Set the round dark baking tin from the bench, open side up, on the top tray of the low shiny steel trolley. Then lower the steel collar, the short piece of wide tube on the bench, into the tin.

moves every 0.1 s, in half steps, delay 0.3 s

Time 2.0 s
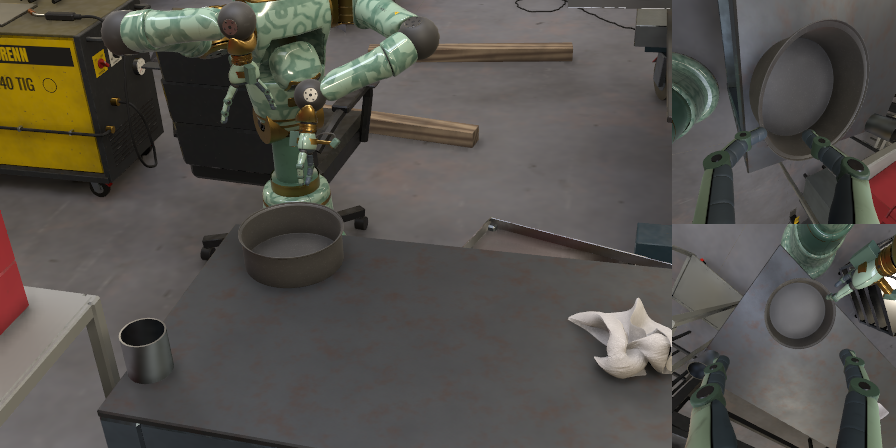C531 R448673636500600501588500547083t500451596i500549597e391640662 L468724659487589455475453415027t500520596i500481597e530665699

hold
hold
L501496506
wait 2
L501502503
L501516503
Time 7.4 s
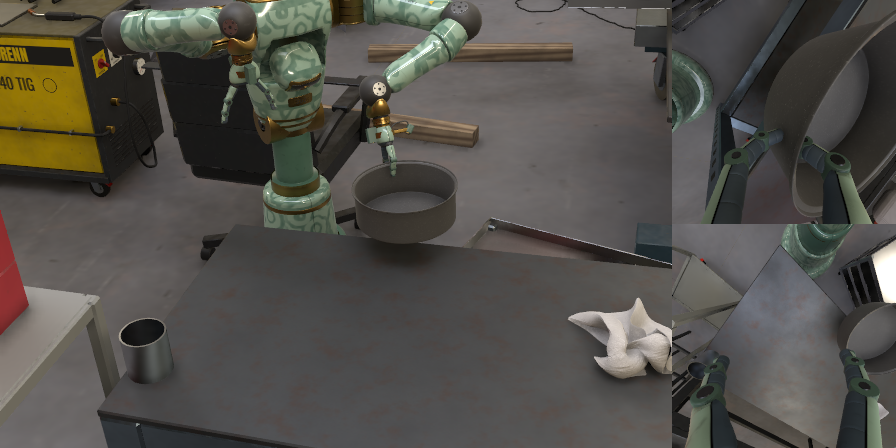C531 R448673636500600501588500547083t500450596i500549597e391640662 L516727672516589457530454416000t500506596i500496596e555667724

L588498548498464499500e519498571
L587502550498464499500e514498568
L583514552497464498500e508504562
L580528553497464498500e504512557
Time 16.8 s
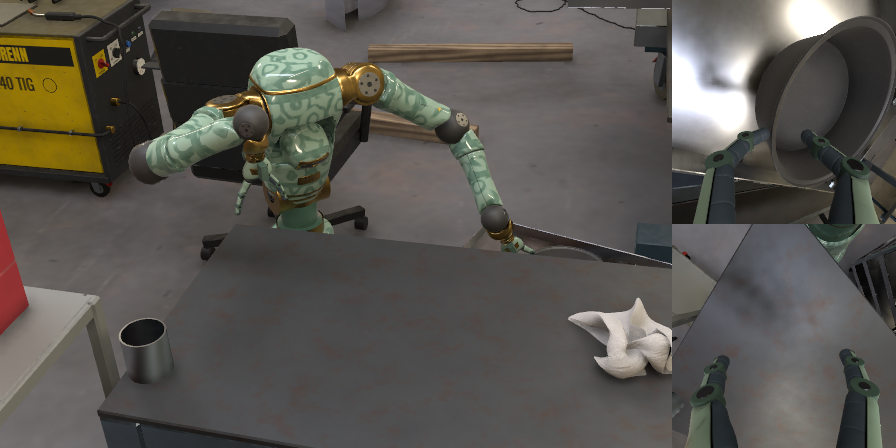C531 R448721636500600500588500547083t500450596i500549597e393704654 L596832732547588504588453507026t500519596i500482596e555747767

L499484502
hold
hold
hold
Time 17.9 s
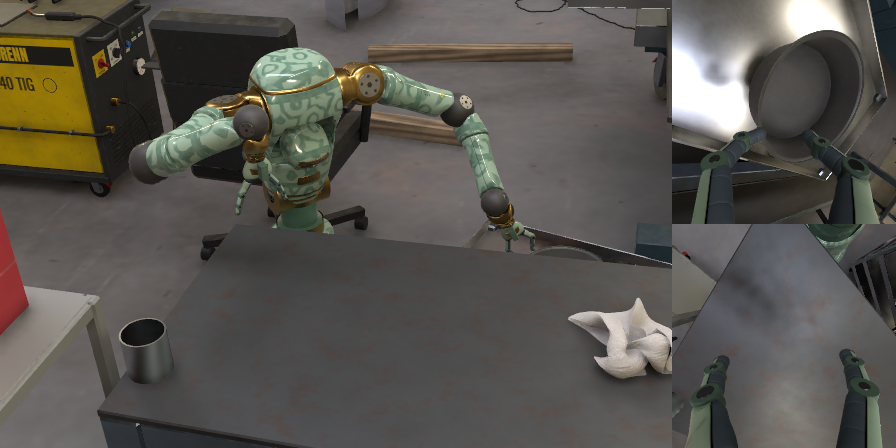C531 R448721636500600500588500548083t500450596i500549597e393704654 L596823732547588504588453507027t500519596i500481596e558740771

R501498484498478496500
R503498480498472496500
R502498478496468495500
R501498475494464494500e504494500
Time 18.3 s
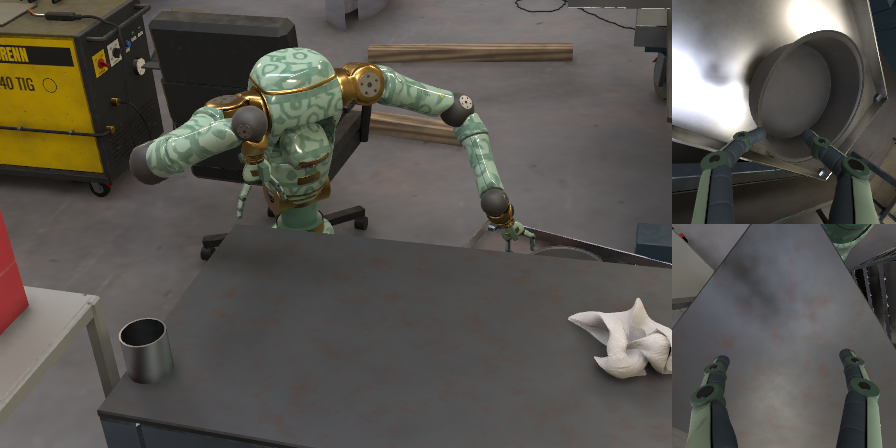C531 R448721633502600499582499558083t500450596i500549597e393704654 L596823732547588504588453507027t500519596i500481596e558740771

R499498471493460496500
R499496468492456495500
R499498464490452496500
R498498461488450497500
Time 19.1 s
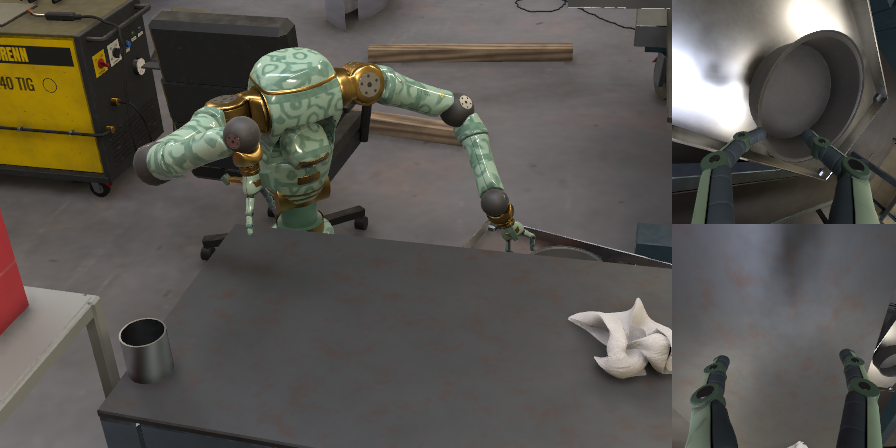C531 R449721619511599493532504595083t500450596i500549597e396704653 L596823732546588504588453507027t500519596i500481596e557740771

R485500453481436504500
R483500452479436508500
R480500452478434512500
R478500453476434516500
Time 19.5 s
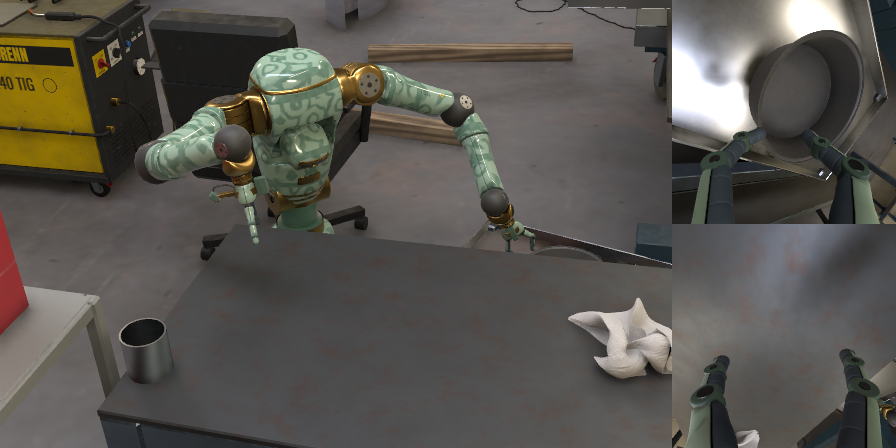C531 R447721608515598486486516598083t500450596i500549597e396703653 L596823732547588504588453507027t500519596i500481596e558740772

R473500453478434517500
R470500453478434519500
R468502454476434523500
R465502457477434526500
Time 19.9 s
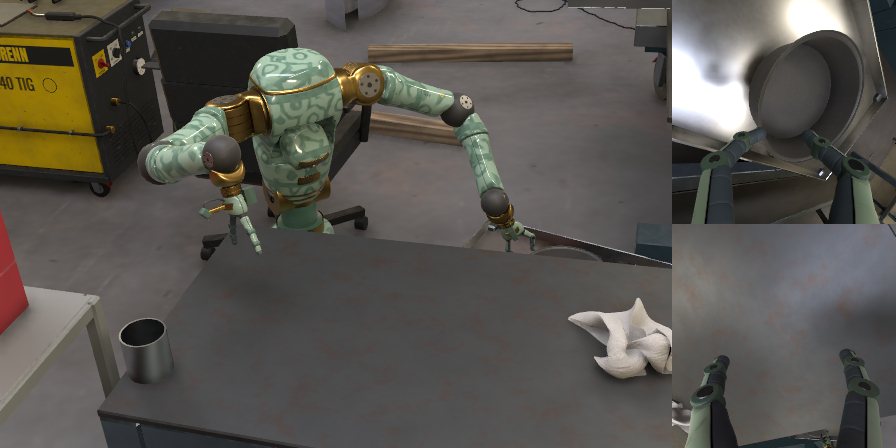C531 R443721597515596477440527575083t500450596i500549597e398703652 L596823732547588504588453507027t500519596i500481596e558740772

R462500459479434529500
R461500461483436532500
R460502463484438533500
R459502467483440534500
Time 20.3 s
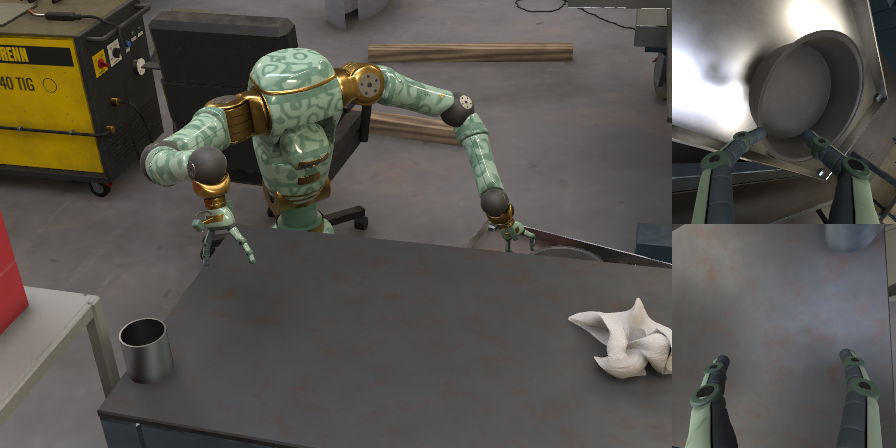C531 R436722586511594468408522532083t500450596i500549597e400703651 L596823732547588504588453507027t500519596i500481596e558740772

R459500472485442535500
R458500473489444536500
R458502476492446535500
R459502479492450535500
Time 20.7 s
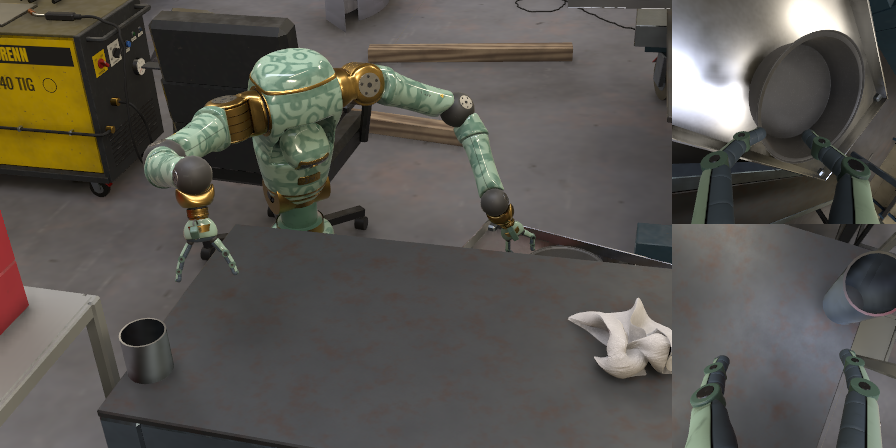C531 R426722577504591459402495479083t500450596i500549597e401702651 L596823732547588504588453507027t500519596i500481596e558740772

R461500483495454535500
R462500486496458533500
R465500488497460531500
R467500489500464531500
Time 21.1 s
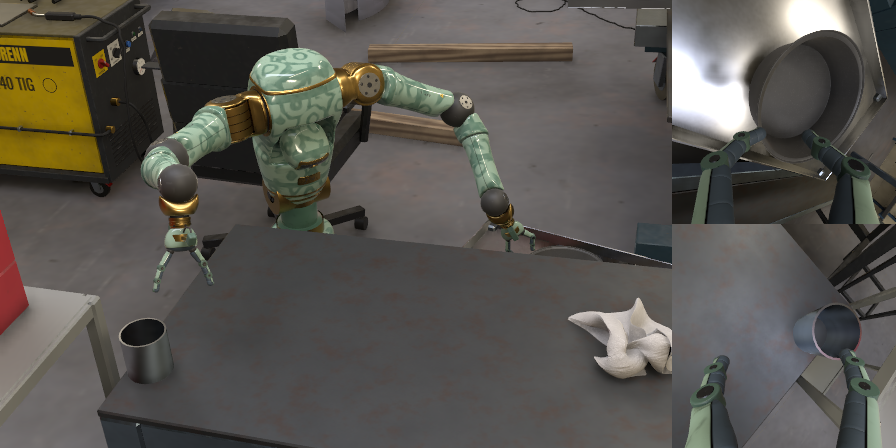C531 R418723572497589455419471449083t500450596i500549597e402702651 L596823732547588504588453507027t500519596i500481596e558740772

R469500493501468529500
R473500495500472526500
R476498497501476522500
R480498497501478517500
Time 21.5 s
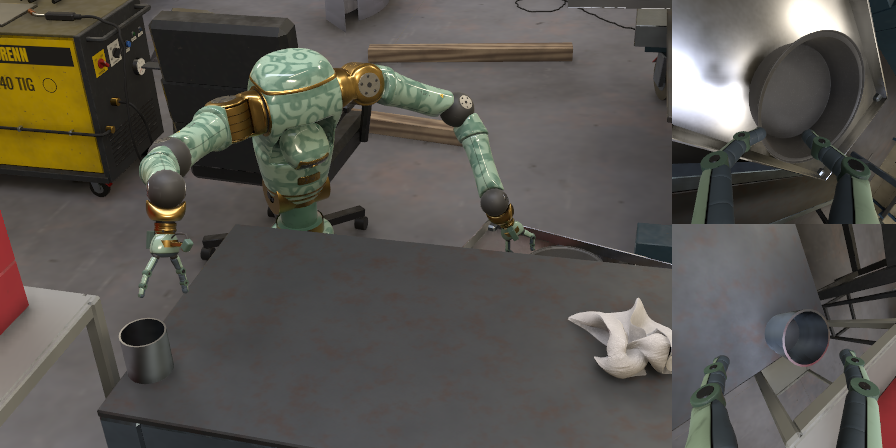C531 R410723569490587452446454429083t500450596i500549597e404701650 L596823732547588504588453507027t500519596i500481596e558740772

R484500499500482514500
R487500501501488510500
R490498501500492507500
hold
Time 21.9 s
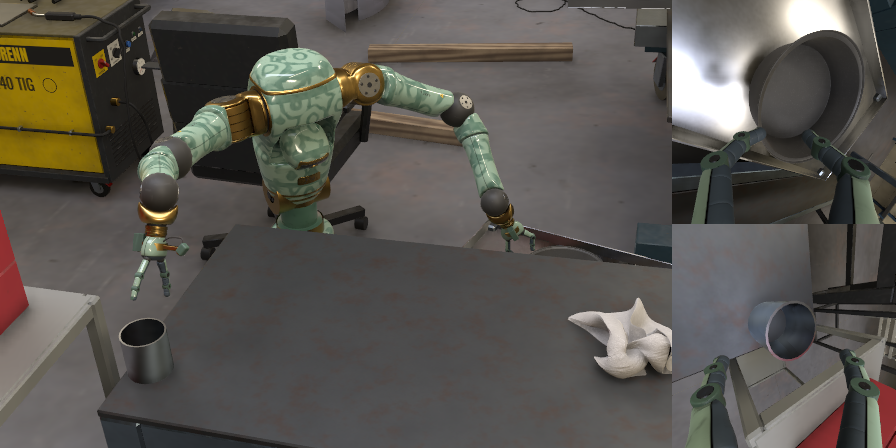C531 R405723567485585450467448421083t500450596i500549597e404701650 L596823732547588504588453507027t500519596i500481596e558740772

hold
R500500504500500500500
hold
R498504503t500505500i500492500
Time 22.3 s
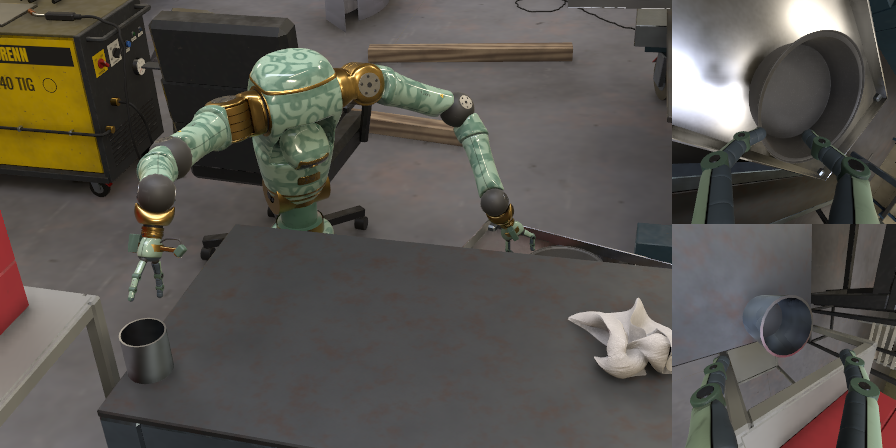C531 R404723567484585449474447419083t500450596i500549597e404701650 L596823732547588504588453507027t500519596i500481596e558740772

R501516503t500512500i500488500
R502532501i500489500
R502548501t500510499i500490499
R503554499t500507500i500489500
R501550498t500506500i500489500
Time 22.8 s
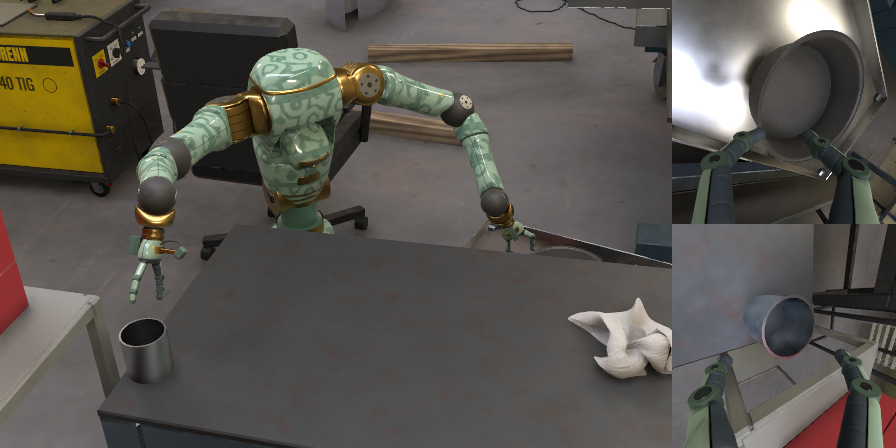C531 R404725567484585449474447419076t500455597i500542597e403701650 L596823732547588504588453507027t500519596i500481596e558740772

R502544501t500505500i500488500
R501532503t500505500i500489500
R499520502t500506500i500495500
R501508503t500508500i500495500
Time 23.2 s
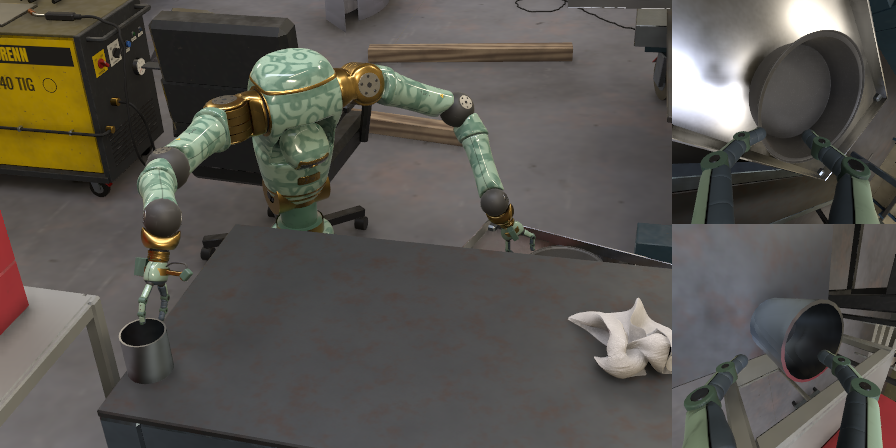C531 R404737566484585449474447419050t500467597i500529597e402708650 L596823732547588504588453507027t500519596i500481596e558740772

R501502503t500508500
Rt500501500i500496499
Rt500511497i500482494
Rt500502499i500497499
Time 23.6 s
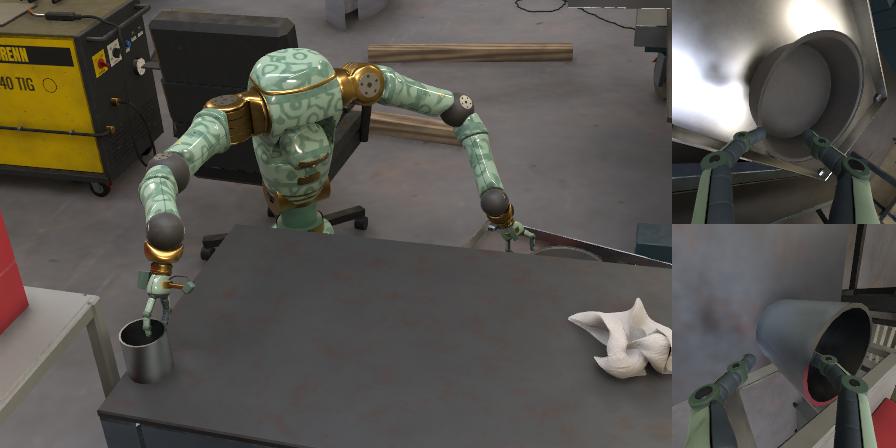C531 R405741566484585449474447419037t500473597i500521597e402709650 L596823732547588504588453507027t500519596i500481596e558740772

Rt500502500i500503501
R499496506t500498501
hold
hold
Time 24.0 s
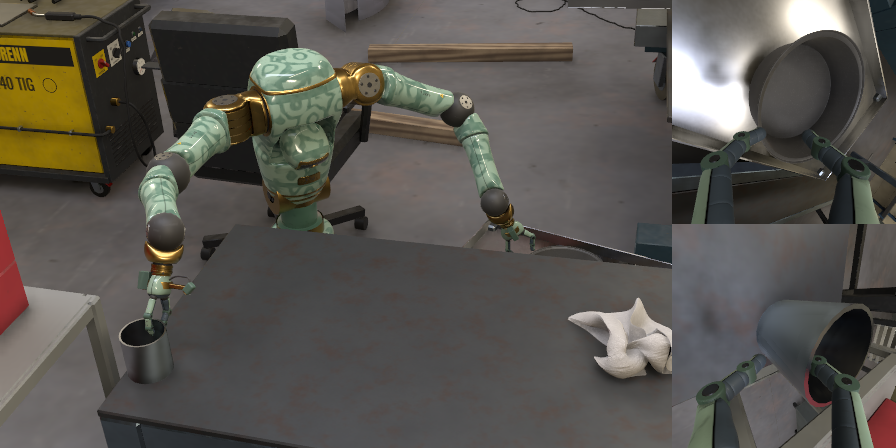C531 R405741566484585449474447419017t500482595i500510594e402709650 L596823732547588504588453507027t500519596i500481596e558740772

hold
Rt500504500i500495500
hold
Rt500504500i500495500
Rt500504500i500495500
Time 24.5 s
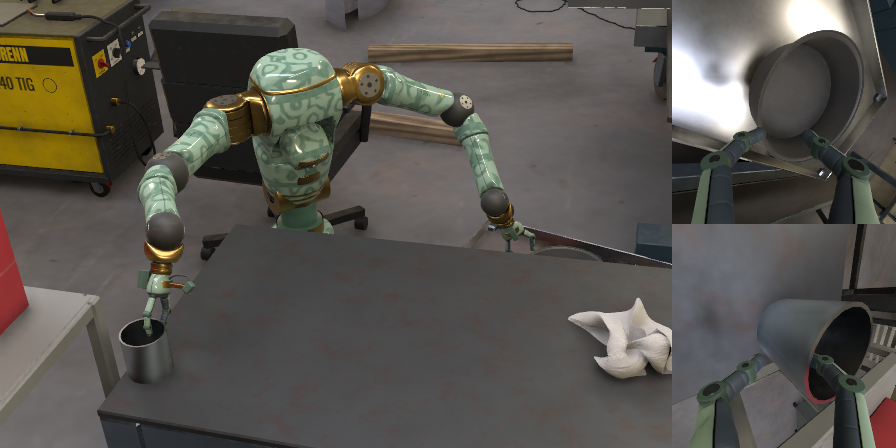C531 R405741566484585449474447419026t500481596i500518597e401709650 L596823732547588504588453507027t500519596i500481596e558740772

Rt500504500i500495500
Rt500504501i500495500
Rt500504501i500494500
Rt500505500i500494500
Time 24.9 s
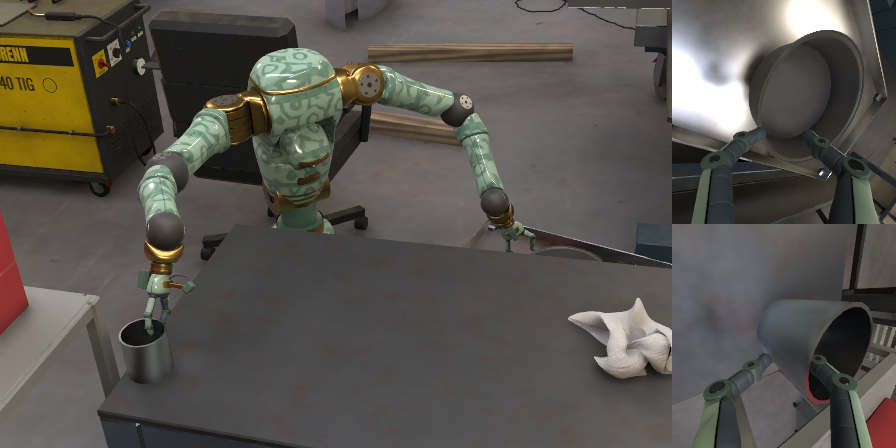C531 R405741566484585449474447419016t500485596i500513597e401709650 L596823732547588504588453507027t500519596i500481596e558740772

Rt500506500i500494500
Rt500506500i500494500
Rt500505500i500499499
Rt500503499i500494498
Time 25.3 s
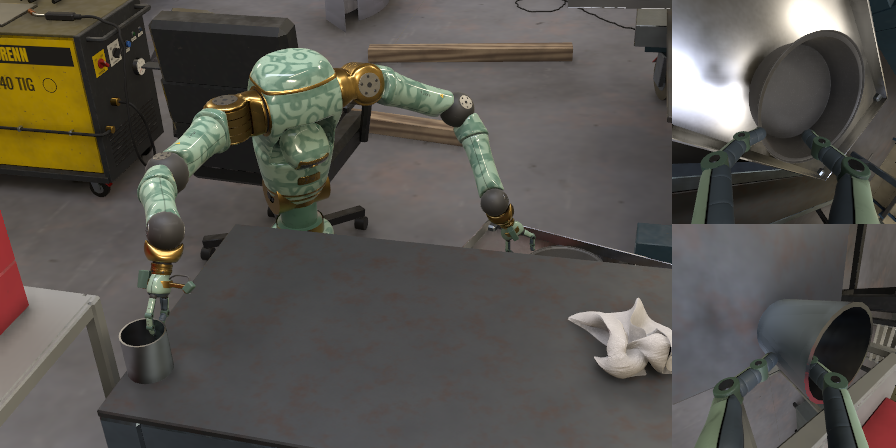C531 R405741566484585449474447419006t500491597i500507597e401709650 L596823732547588504588453507027t500519596i500481596e558740772

Rt500514491i500476484
Rt500524481i500465467
Rt500527475i500463457
R500490504t500526477 L500492500
R500470504 L497474498500504500500
R505452508500498500500t500524479 L493450496500508500500
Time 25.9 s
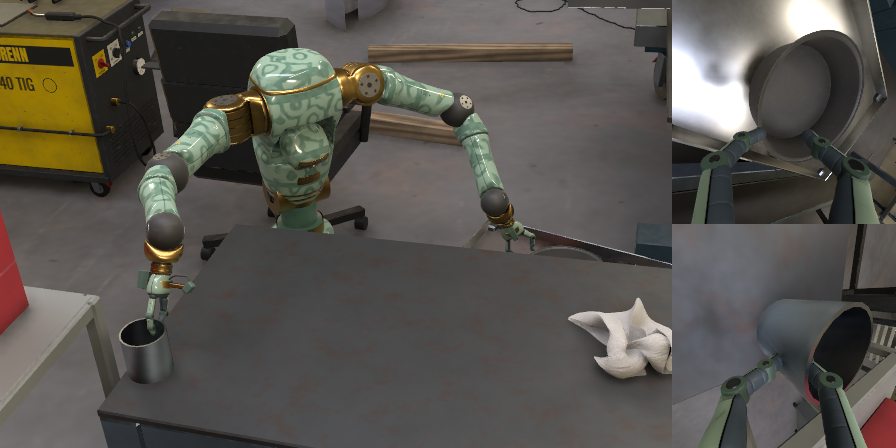C531 R405741566484585450474447419000t500496596i500505597e401709650 L596823732547588504588453507027t500519596i500481596e558740772

R520434517499492502500 L493426493500510500500
R540432527497484501500 L492408490500512500500
R561452543498474499500e472496511 L490396489499514502500
R578474553500466500500 L489392488499514502500
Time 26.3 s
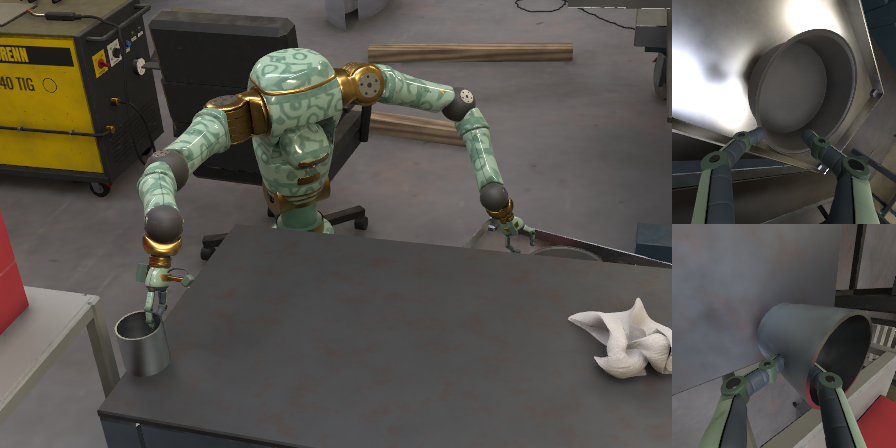C531 R405736566484585450474448419000t500497595i500504597e401707650 L595817731547588502588453504027t500519596i500481596e559735774

R584482557499464502500 L489390488502514501500
R585484560498464499500 L489390488500516500500
R583488564498464499500 L489392488499516502500
R582490565500462500500 L490392489501514503500
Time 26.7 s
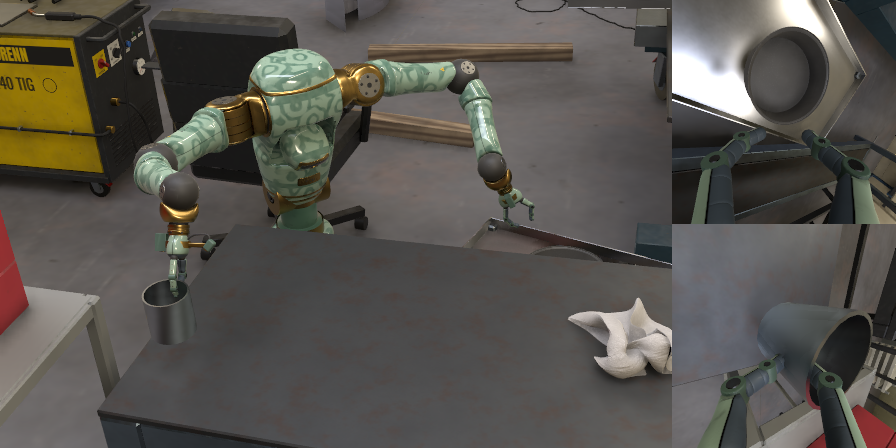C531 R418726574494585448490447415000t500497594i500504597e395705653 L593795728546589498589454496027t500519596i500481596e561719779

R580492564500462500500 L490390489500514500500
R577496565498462499500 L489390488500514500500
R574498570498464499500 L489392488500516500500e485472517
R571496571500464500500t500524480i500464456 L489392488499516502500
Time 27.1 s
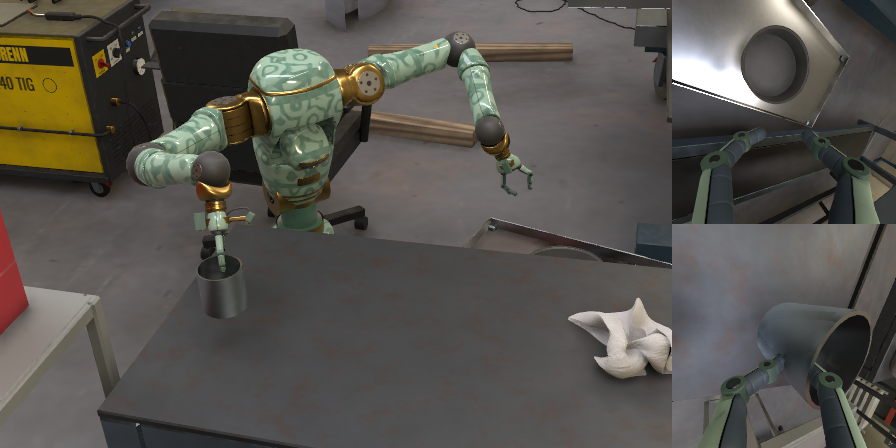C531 R437724588508585448514447416000t500497594i500504597e392705655 L591771725545589493588455485027t500519596i500481596e559704784

R570496572500462500500 L490392489499514502500
R568498573500462500500 L490392489502514501500
R563500573498464499500 L489390488502516501500
R562500574499464497500 L486390484500518500500
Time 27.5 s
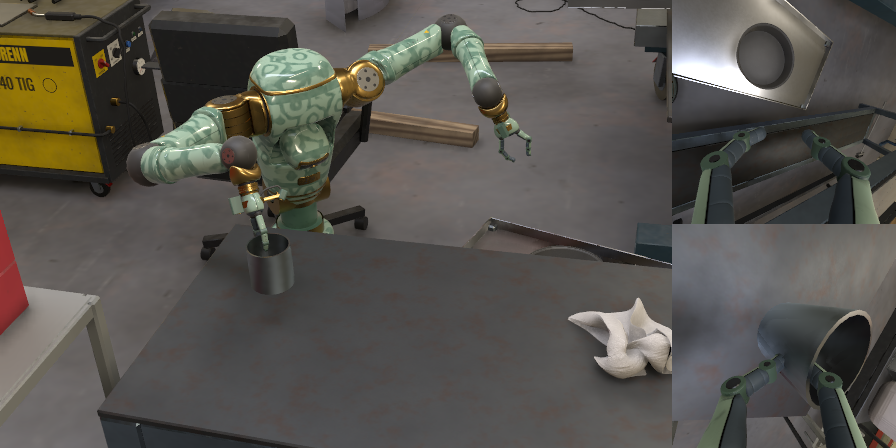C531 R454723603522585452537447423000t500497594i500504597e392705655 L589746722543589487586455475027t500519596i500481596e555695788

R559498575501464498500 L483394482499522502500e517504473
R557498575500464500500 L480400483499526502500e506474475
R554500576498464499500 L473412479500532500500e493446477
R550500578498462499500 L468430473502536501500e487440480
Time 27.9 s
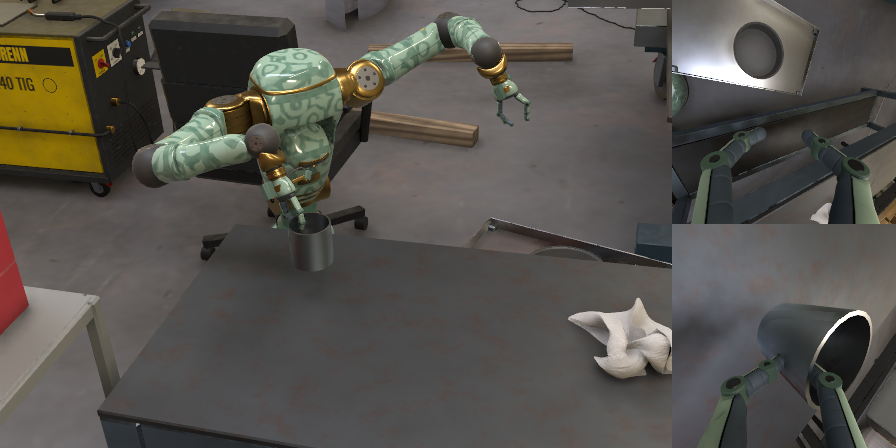C531 R469724619535585461557447437000t500497594i500504597e395706653 L586722718541590483582456464027t500519596i500481596e556695787

R548498577498462499500 L467454470502538501500
R548498577500464500500 L467474470499538502500
R546500578500464500500 L468490473499538502500
R541500578499464497500 L468498475502538501500
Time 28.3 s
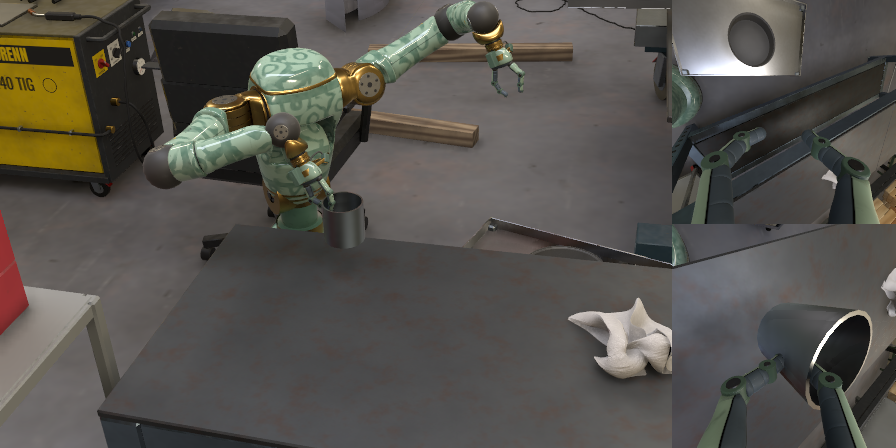C531 R481725636545585472572447455000t500497594i500504597e401705650 L581703713534591475572458445027t500519596i500481596e555686782

R538498578499464497500e539496491 L467498474502538501500
R537498577500464500500t500523481i500464455e543492492 L465498476502536501500
R534500573500464500500 L465498476502536501500
R530500568501466498500 L464498478502538501500
